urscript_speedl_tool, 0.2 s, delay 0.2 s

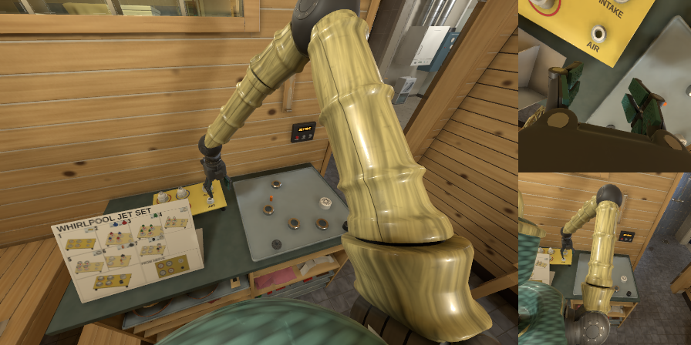R -185 569 562, -1 100 0, 83 1 56, 77. Base. Head -22 40. Camera 754, 0 64 77, 100 0 0

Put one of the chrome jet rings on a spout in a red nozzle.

speedl(in_tool([-0.143, 0.192, 0.006, -0.01, 0.01, -0.36]), a=5)
rq_move(81)
set_base([0.000, 0.000, 0.00])
set_head([0.00, 0.00])
